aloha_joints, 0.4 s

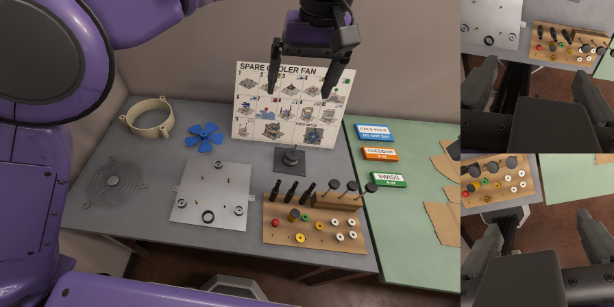R joints 170 -18 -40 109 48 -90 -18, 385 -398 398, 0 0 -100, 0 -100 0, 94. L joints 144 -11 52 57 14 -111 85, 480 -76 429, 0 0 -100, 0 -100 0, 94. Torso joints 775. Base. Head 8 54. Camera 123 10 681, 58 8 -81, 13 -99 0
[2.505, -0.195, 0.900, 0.993, 0.251, -1.937, 1.477, 1.00, 2.963, -0.322, -0.701, 1.908, 0.838, -1.575, -0.317, 1.00, 0.775, 0.000, 0.000, 0.000, 0.134, 0.942]

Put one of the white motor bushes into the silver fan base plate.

[2.502, -0.197, 0.899, 0.990, 0.251, -1.937, 1.477, 1.00, 2.880, -0.224, -0.565, 1.908, 0.769, -1.604, -0.129, 1.00, 0.775, 0.000, 0.000, 0.000, 0.134, 0.942]
